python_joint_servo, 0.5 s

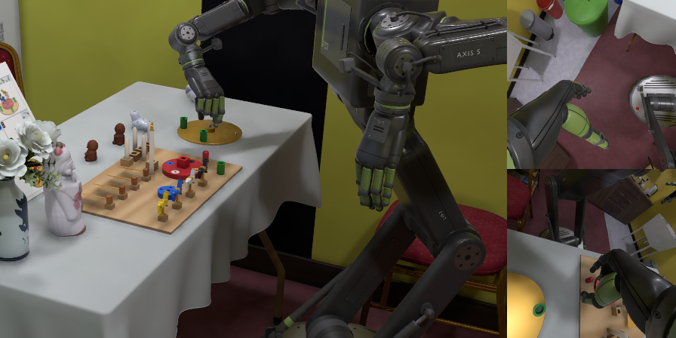R joints 26 76 -47 103 109 -79 -103, 295 -347 847, 2 -2 -100, -48 88 -3, 28, tips 15 17 124, 15 77 125, 7 44 74, -10 40 66, -22 39 60. L joints 65 132 -69 136 101 -78 41, 141 430 1029, -47 -32 -83, -68 -47 56, 96, tips 15 12 123, 21 -106 124, 4 -106 125, -13 -107 122, -28 -104 102. Torso joints 450. Base. Camera 726 1685 1635, -24 -88 -41, -97 24 6
right.servo_j([0.451, 1.331, -0.819, 1.802, 1.894, -1.373, -1.806])
right.gripper.move(0.028)
right.move_thumb(0.015, 0.017, 0.124)
right.move_index(0.015, 0.077, 0.125)
right.move_middle(0.007, 0.044, 0.074)
right.move_ring(-0.010, 0.040, 0.066)
right.move_little(-0.022, 0.039, 0.060)
left.servo_j([1.131, 2.303, -1.201, 2.380, 1.763, -1.353, 0.722])
left.gripper.move(0.096)
left.move_thumb(0.015, 0.012, 0.123)
left.move_index(0.021, -0.106, 0.124)
left.move_middle(0.004, -0.106, 0.125)
left.move_ring(-0.013, -0.107, 0.122)
left.move_little(-0.028, -0.104, 0.102)
torso.move(0.450)
base.move(0.000, 0.000, 0.000)

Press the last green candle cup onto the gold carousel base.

right.servo_j([0.404, 1.274, -0.832, 1.947, 1.788, -1.076, -1.340])
right.move_thumb(0.015, 0.017, 0.125)
